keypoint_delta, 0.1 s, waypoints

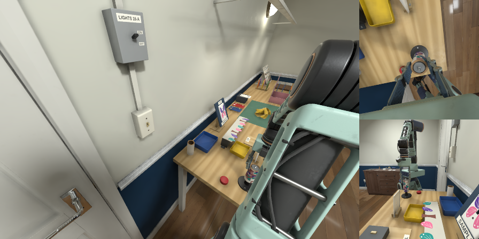R 372 543 381, 0 100 1, 79 1 -62, 46. Base. Camera 686, 0 56 83, 100 0 0

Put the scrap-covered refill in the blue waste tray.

R501451501503500495496500501 B500500500
